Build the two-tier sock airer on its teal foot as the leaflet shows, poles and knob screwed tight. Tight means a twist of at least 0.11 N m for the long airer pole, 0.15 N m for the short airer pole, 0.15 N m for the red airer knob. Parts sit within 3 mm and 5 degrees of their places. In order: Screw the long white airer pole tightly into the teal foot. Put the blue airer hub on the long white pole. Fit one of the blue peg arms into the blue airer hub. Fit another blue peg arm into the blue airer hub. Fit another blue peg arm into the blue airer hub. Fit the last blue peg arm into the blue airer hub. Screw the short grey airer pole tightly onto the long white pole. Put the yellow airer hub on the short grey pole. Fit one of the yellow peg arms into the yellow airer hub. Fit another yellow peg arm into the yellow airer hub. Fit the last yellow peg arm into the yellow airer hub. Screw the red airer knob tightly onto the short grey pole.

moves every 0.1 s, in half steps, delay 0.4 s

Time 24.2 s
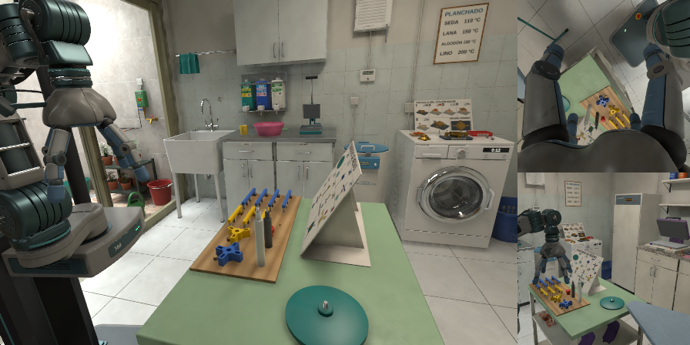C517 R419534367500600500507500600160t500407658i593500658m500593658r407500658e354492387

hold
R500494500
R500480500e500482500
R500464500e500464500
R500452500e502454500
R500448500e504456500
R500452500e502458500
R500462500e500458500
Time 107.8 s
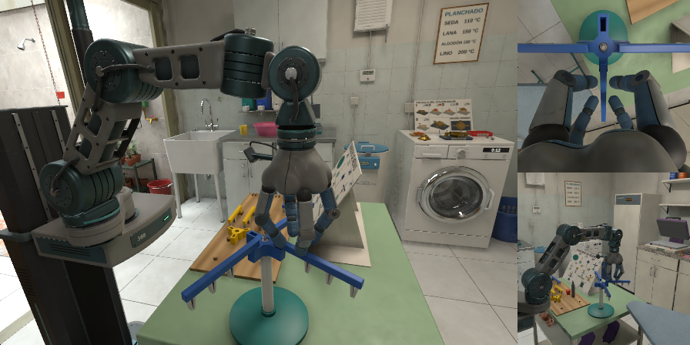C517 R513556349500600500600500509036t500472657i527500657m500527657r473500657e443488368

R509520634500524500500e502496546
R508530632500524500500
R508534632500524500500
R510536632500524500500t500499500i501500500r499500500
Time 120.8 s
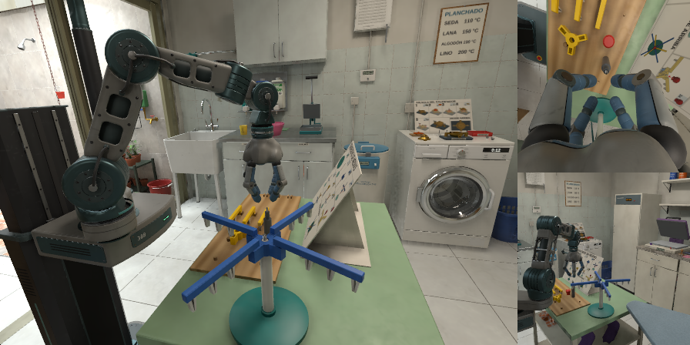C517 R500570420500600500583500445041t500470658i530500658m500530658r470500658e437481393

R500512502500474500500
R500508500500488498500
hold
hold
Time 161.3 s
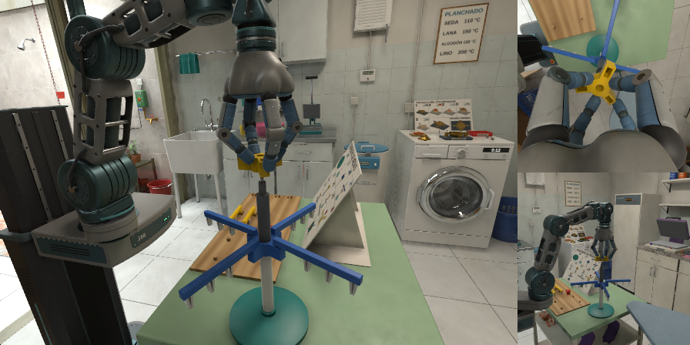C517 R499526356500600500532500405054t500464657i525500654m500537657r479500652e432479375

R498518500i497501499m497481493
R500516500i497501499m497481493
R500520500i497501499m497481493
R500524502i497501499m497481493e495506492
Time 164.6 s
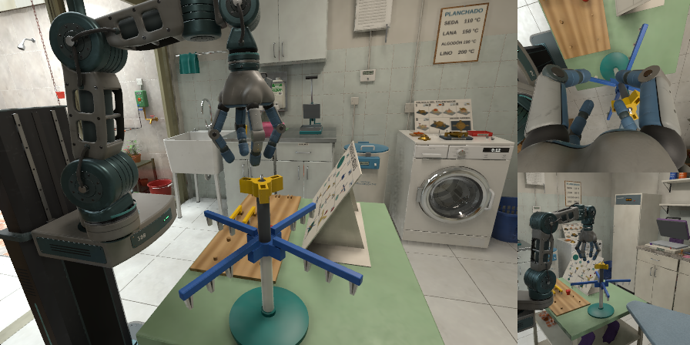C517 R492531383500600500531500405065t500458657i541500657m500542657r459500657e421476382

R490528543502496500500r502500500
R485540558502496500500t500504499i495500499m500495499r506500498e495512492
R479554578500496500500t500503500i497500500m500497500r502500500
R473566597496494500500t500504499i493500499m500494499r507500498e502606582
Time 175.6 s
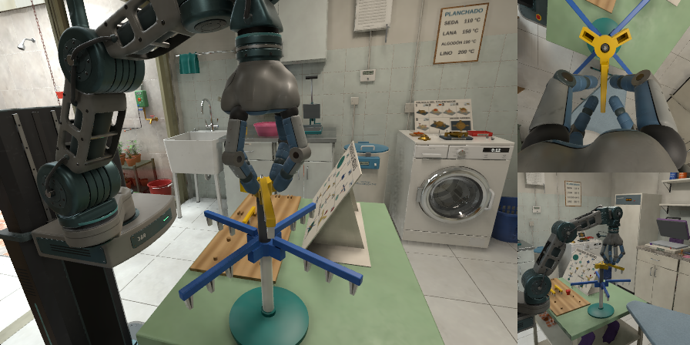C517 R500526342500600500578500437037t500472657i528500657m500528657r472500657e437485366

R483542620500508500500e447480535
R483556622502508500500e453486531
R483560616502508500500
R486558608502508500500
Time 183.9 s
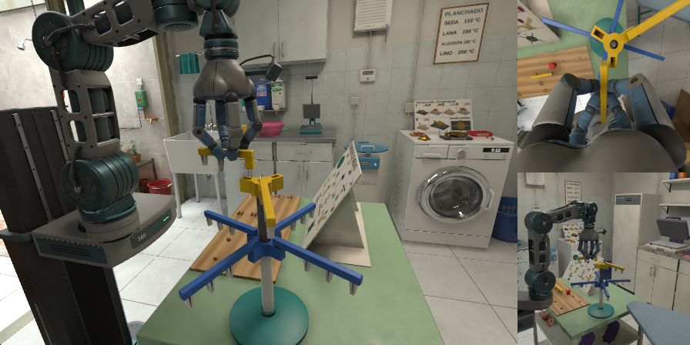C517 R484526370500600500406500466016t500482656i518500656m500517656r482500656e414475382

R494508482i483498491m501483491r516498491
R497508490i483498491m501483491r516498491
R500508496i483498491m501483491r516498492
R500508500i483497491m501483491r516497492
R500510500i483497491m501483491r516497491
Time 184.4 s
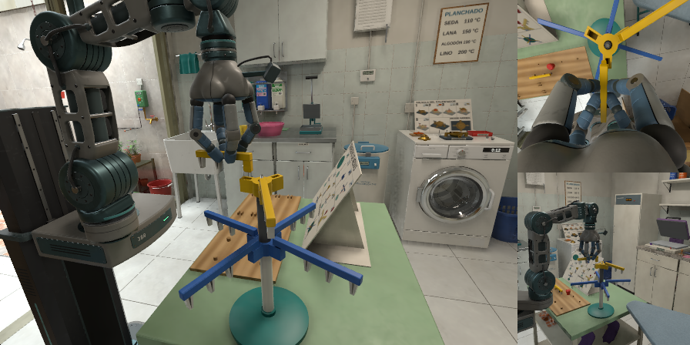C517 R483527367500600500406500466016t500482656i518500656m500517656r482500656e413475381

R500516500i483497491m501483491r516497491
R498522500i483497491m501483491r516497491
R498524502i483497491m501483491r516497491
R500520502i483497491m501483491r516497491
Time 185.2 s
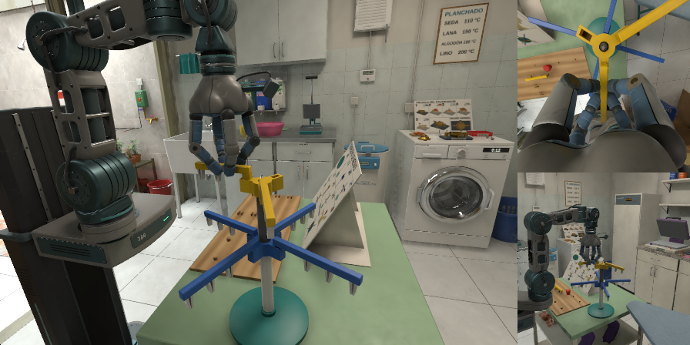C517 R482533366500600500406500466016t500482656i518500656m500517656r482500656e412475381

Ri483497491m501483491r516497491
Ri483497491m501483491r516497491
Rt500509495i485497492m501485492r514497492
Rt500504498i493499497m500493497r507499497
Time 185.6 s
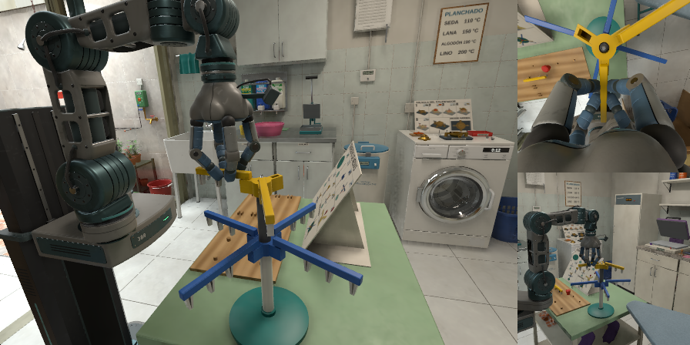C517 R482535367500600500406500466016t500482656i518500656m500517656r482500656e412475381

R500502500t500499500i501500500m500501500r499500500
Rt500498500i503500500m500503500r497500500
R500498500t500496500i504500500m500504500r496500500
R500486500t500494500i506500500m500506500r494500500
R500470502t500493501i507500501m500507501r493500501
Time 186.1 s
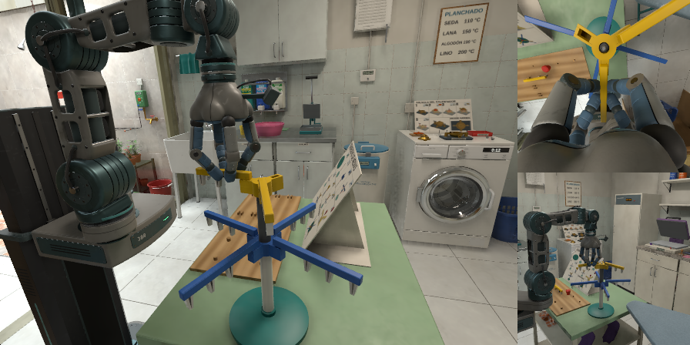C517 R482535367500600500406500466018t500482656i518500656m500518656r481500656e412475381

R503458508500496500500i505500501m500505501r495500501
R504452520500490500500
R508468543500480502500
R513496569500468502500
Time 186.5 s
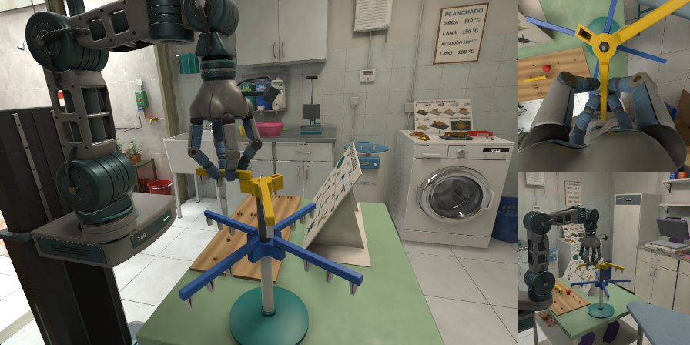C517 R482532367500600500406500466030t500475656i524500657m500524657r475500656e412475382

R517526593500460500500
R518546607500456500500i501500500m500501500
R517560613500454500500
R519568615500454500500
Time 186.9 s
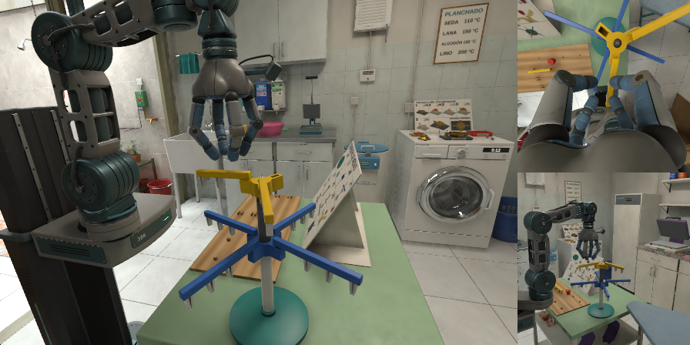C517 R484526375500600500412500453035t500473657i527500657m500527657r473500657e414475384

R519572617500454500500
R519572615502454500500t500499500i501500500m500501500r499500500
R519572615502452500500
R519572615502454500500
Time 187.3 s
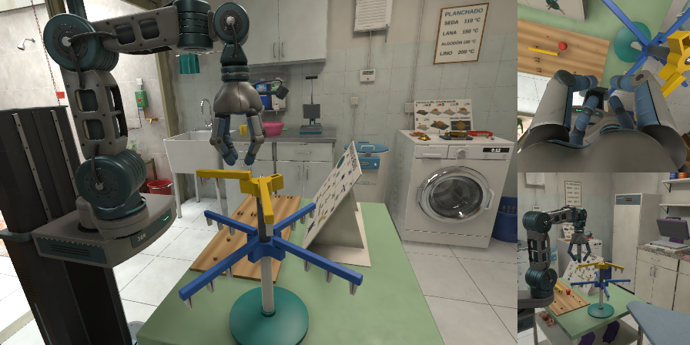C517 R488538399500600499432499427036t500473657i528500657m500527657r473500657e417475388

R519574615502454500500
R519576613502454498500t500499500r499500500
R518578609502454498500
R516582603502454500500
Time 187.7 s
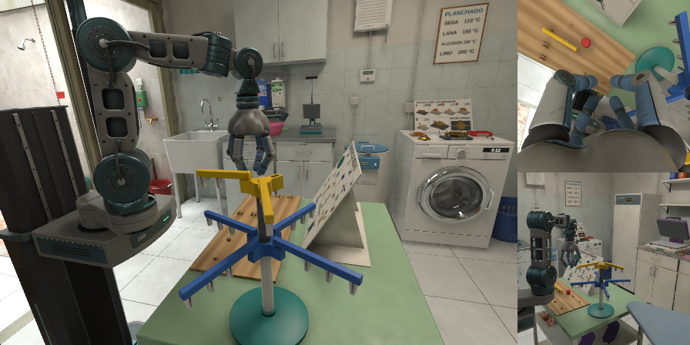C517 R492553423499600499460499408037t500472657i528500657m500528657r472500657e427475396

R517584591502454500500
R513584575504454498500
R509580555504454498500
R508576539502454500500i501500500m500501500r499500500
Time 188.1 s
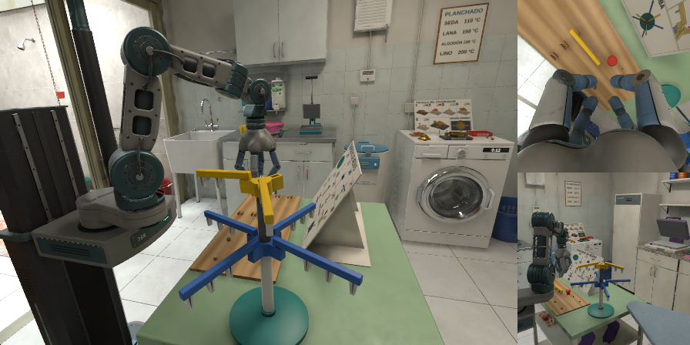C517 R495570446499600499493499400038t500471657i528500657m500528657r471500657e440478409

R506566526502456500500
R503556516502460500500
R501542506502470498500
R500530502502482498500
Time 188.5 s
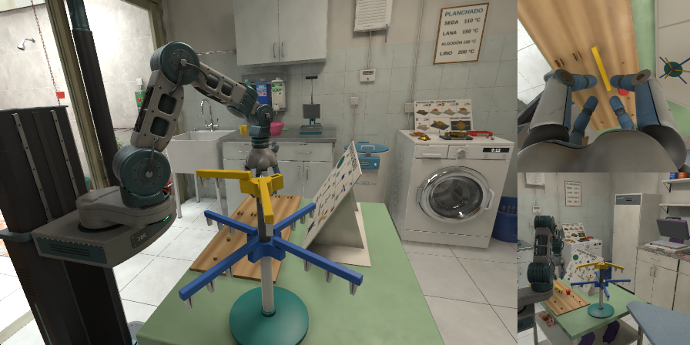C517 R497587459499600499527499404038t500471657i529500657m500528657r471500657e450484421

R500518500502492500500
hold
R502502498500500500500
R500500500
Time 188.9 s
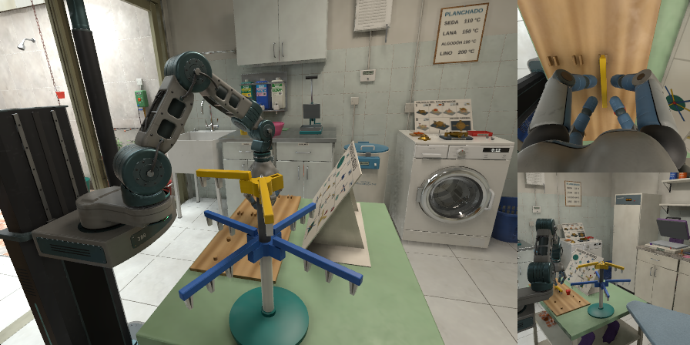C517 R498597461500600500549500413039t500471657i529500657m500529657r470500657e454487425

hold
hold
R500518498e506512499
R498534498500498498500
R498538498
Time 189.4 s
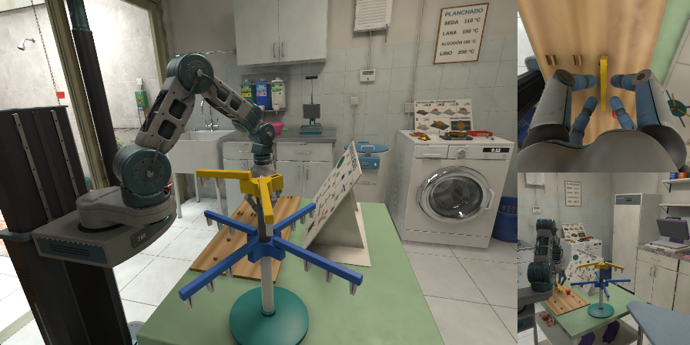C517 R498598461500600500550500413039t500471657i529500657m500529657r470500657e455488425

R498528500t500505500i494500500m500494500r505500500
R500516502t500511500i488500500m500488500r511500500
Rt500511500i488500500m500488500r511500500
Rt500511500i489500500m500489500r512500500
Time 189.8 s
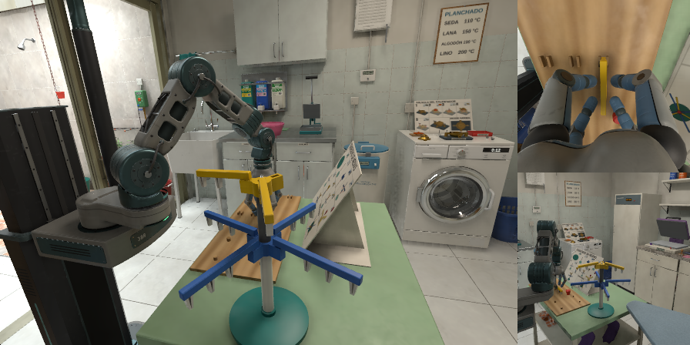C517 R498604461500600500550500414039t500471657i529500657m500529657r470500657e456490426

R500500500t500502499i495500498m500495498r504500498
Rt500506496i488500493m500488493r511500494
Rt500511492i480500487m500481487r518500488
hold
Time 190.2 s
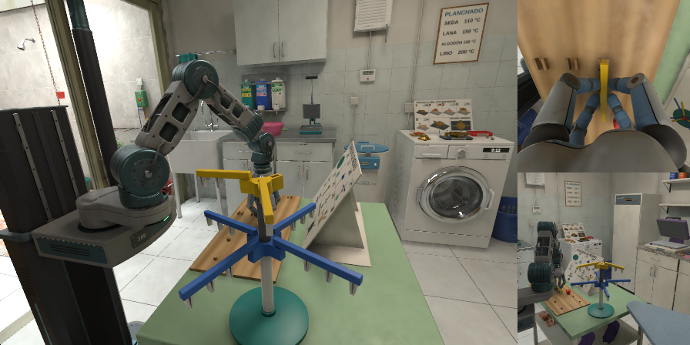C517 R498606461500600500550500414020t500481658i520500658m500519658r480500658e457491427

Ri482500490m500483490
Ri483500490r516500491
hold
hold
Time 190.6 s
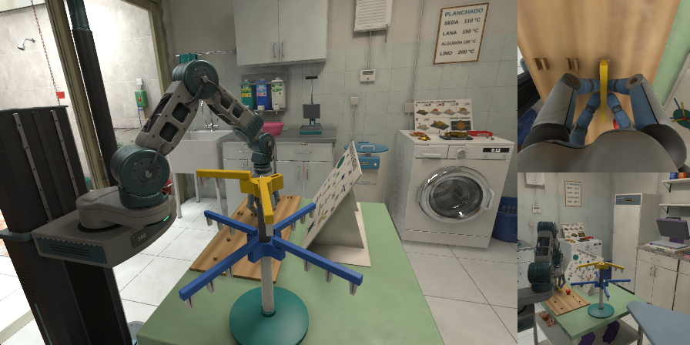C517 R498606461500600500550500414017t500482656i518500656m500517656r482500656e457491427

R500482500
R500462498500498500500
R500438496500488500500
R501422490500476502500
R504404480500460502500
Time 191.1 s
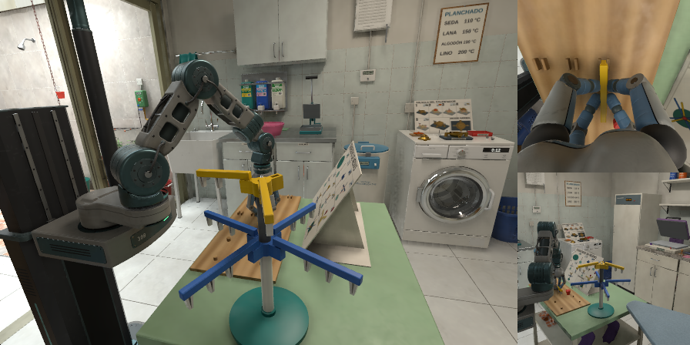C517 R498605461500600500550500414017t500482656i518500656m500517656r482500656e457491427

R505392463500448500500
R507388447500442500500
R510392433500438500500
R514402418498438502500
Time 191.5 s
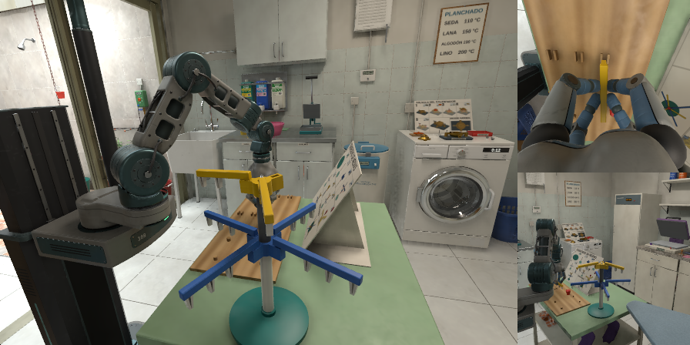C517 R498591460500600500561500421016t500482656i518500656m500517656r482500656e451485420

R515410408498438502500
R515420400498436500500
R516428392498436500500
R518432390498436500500
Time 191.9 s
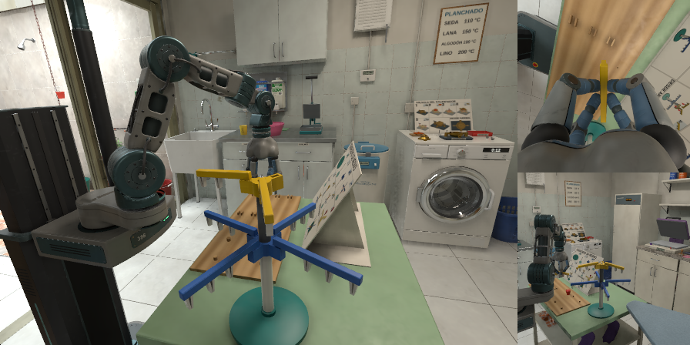C517 R500568448501600501589500454016t500482656i518500656m500517656r482500656e442479408

R518434388498438502500
R518434388498438502500
R518434390498438500500
R516438394498438500500e508512459
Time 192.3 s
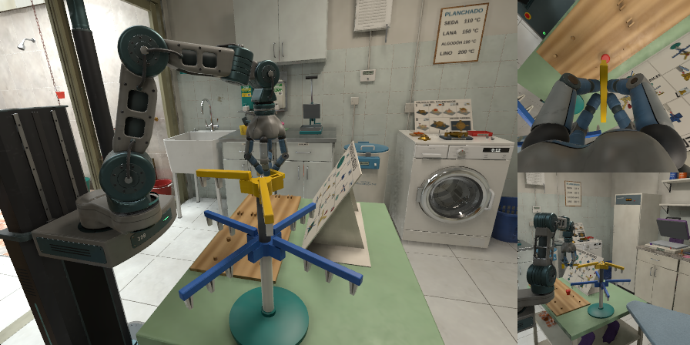C517 R503551427501600501600499498016t500482656i518500656m500517656r482500656e436477397

R514444398500438500500e515510468
R513450404500438500500e518506480
R514454416500438500500
R515466420498438500500
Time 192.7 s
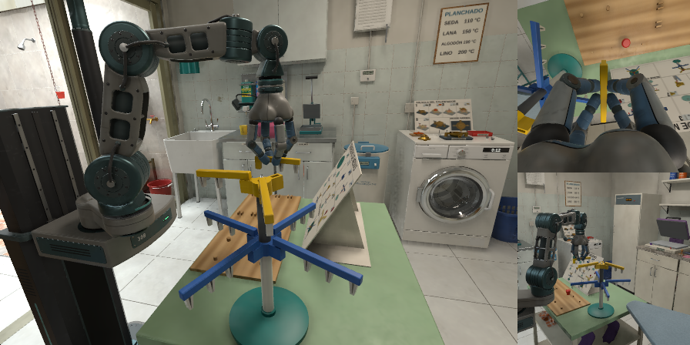C517 R506537404500600500591500542016t500482656i518500656m500517656r482500656e436478390

R511474425498438500500
R508486439498442500500
R508498453498450500500
R505508469500464500500
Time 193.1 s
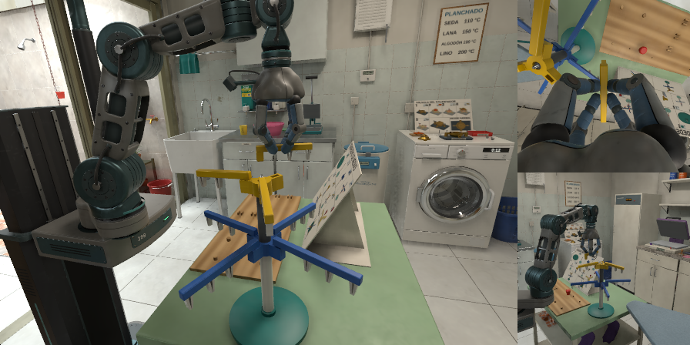C517 R509527385500600501562499578016t500482656i518500656m500517656r482500656e440480385

R502514484500478500500i483499491r516499491
R502512496498490498500i483499491r516499491
Ri483499491r516499491
Ri483499491r516499491
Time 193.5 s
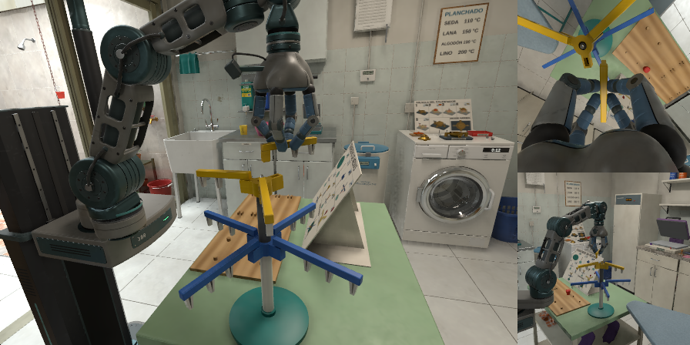C517 R511524373500600500527500596016t500482656i518500656m500517656r482500656e443482381

R500500500i483499491r516499491
Ri483499491r516499491
Ri483499491r516499491
Ri483499491r516499491
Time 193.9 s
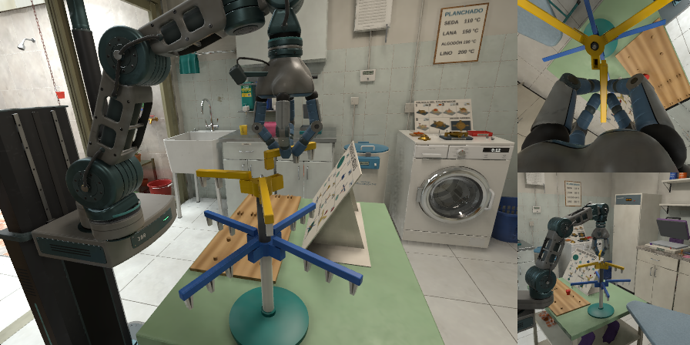C517 R511526372500600500520500598016t500482655i518500656m500517656r482500656e443482380

R505500493502498500500i483498491r516498491
R511502485i483498491r516498491
R513506485500498502500i483498491r516498491
R509508489i483498491r516498491
R506506495i483498491r516498491
R502506498i483498491r516498491
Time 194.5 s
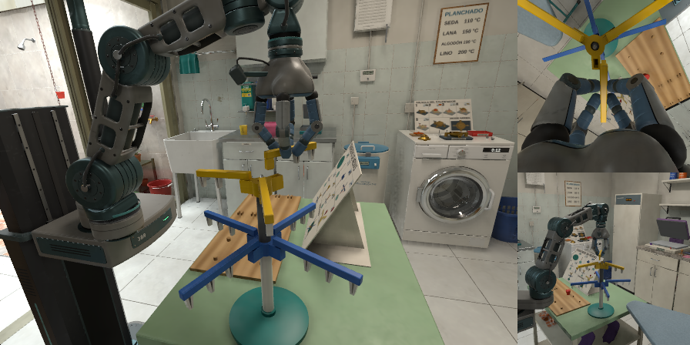C517 R512526371500600501519499598016t500482655i518500656m500517656r482500656e444483380

R500508498i483498491r516498491
R498512500i483498491r516498491
R500518500i483498491r516498491
R500522500i483498491r516498491
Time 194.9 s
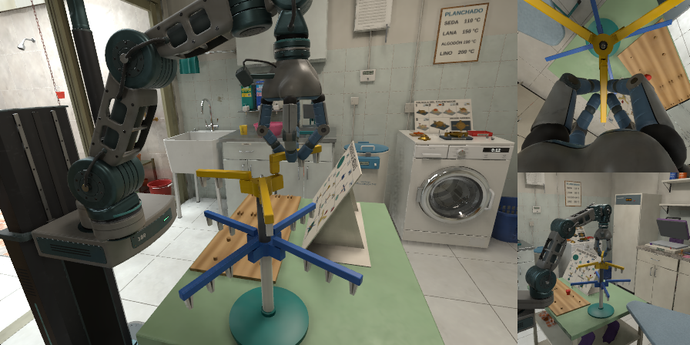C517 R514528369499600500519500598016t500482655i518500656m500517656r482500656e446484379

R500524500i483498490r516498491
R500522500i483498490r516498491
R500514500i483498491r516498492
R500508500i483498491r516498491
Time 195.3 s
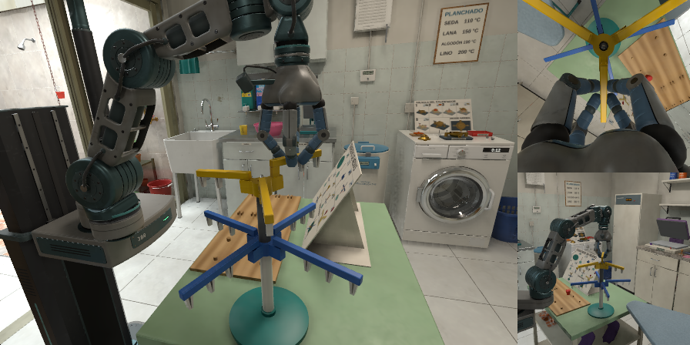C517 R514531369499600500519500598016t500482655i518500656m500517656r482500656e445484379

Ri483498491r516498491
Ri483498491r516498491
Ri483498491r516498491
Ri483498491r516498491
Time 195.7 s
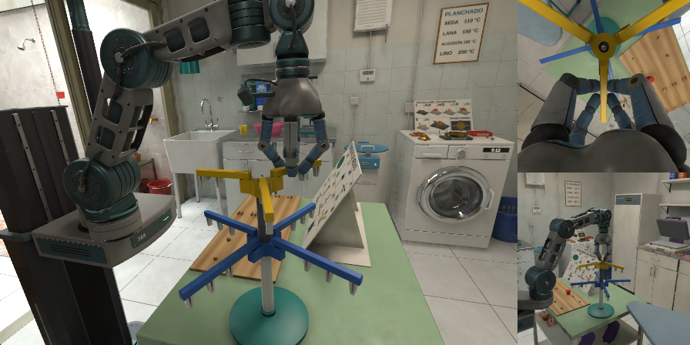C517 R514535369499600500519500598016t500482655i517500656m500517656r482500656e444484379

Rt500508496i487498493m500487493r513498493
Rt500503499i495499498m500495498r505499498
R500502500t500499500i501500500m500501500r499500500
Rt500497500i503500500m500503500r497500500
